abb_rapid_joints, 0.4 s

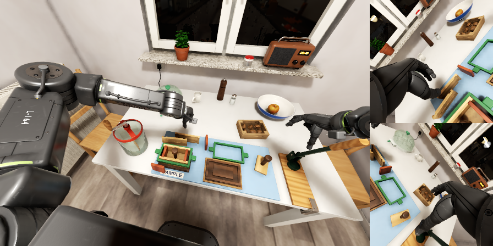R joints 112 80 -112 117 80 -53 21, 490 -313 314, 0 0 -100, 94 34 0, 81, tips 13 -11 103, 20 89 104, 5 90 105, -8 34 55, -18 33 50. L joints 99 39 -113 114 51 -58 79, 525 94 238, -1 0 -100, -98 21 0, 27, tips 13 -19 105, 20 -58 106, 5 -59 105, -8 -34 55, -18 -33 51. Torso joints 772. Base. Camera 130 16 690, 65 15 -75, 22 -98 0
T_ROB_R: MoveAbsJ [111.7,79.8,-112.0,117.3,80.2,-52.6,21.2], vmax, fine, tool0;
T_ROB_R: g_MoveTo 80.6;
T_ROB_R: Set_thumb [12.7,-10.6,103.2];
T_ROB_R: Set_index [19.9,88.9,104.3];
T_ROB_R: Set_middle [5.3,89.6,105.3];
T_ROB_R: Set_ring [-8.2,33.7,55.4];
T_ROB_R: Set_little [-18.3,32.9,50.3];
T_ROB_L: MoveAbsJ [98.9,39.1,-113.3,113.7,51.0,-57.7,78.6], vmax, fine, tool0;
T_ROB_L: g_MoveTo 26.7;
T_ROB_L: Set_thumb [12.8,-18.9,104.7];
T_ROB_L: Set_index [19.8,-57.6,105.7];
T_ROB_L: Set_middle [5.2,-58.9,105.4];
T_ROB_L: Set_ring [-8.5,-33.6,55.3];
T_ROB_L: Set_little [-18.3,-32.5,50.6];
Set_torso [772.0];
Set_base [0.0,0.0,0.0];

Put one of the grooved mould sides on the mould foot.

T_ROB_R: MoveAbsJ [111.6,79.8,-112.0,117.4,80.1,-52.4,21.2], vmax, fine, tool0;
T_ROB_R: Set_thumb [12.5,-10.3,103.3];
T_ROB_R: Set_ring [-8.0,33.6,56.0];
T_ROB_R: Set_little [-18.1,32.9,50.2];
T_ROB_L: MoveAbsJ [91.0,34.0,-115.1,102.8,44.2,-55.3,84.7], vmax, fine, tool0;
T_ROB_L: g_MoveTo 13.9;
T_ROB_L: Set_thumb [12.8,-28.1,103.7];
T_ROB_L: Set_index [19.8,-51.2,104.7];
T_ROB_L: Set_middle [5.2,-51.6,104.4];
T_ROB_L: Set_ring [-8.5,-33.6,54.3];
T_ROB_L: Set_little [-18.0,-32.0,50.5];
Set_torso [772.8];
Set_base [0.0,-0.2,0.0];
